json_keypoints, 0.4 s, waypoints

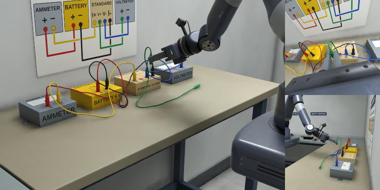R 655 -164 141, 89 19 -42, 21 -98 -1, 10. Camera -202 862 472, 63 -71 -33, -75 -66 1
{"arm": {"points": [548.8, -186.4, 191.6, 652.1, -148.9, 141.0, 658.3, -178.4, 140.9]}}

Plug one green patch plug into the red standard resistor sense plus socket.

{"arm": {"points": [576.5, -192.1, 161.9, 680.8, -159.5, 111.2, 685.0, -179.2, 111.1]}}
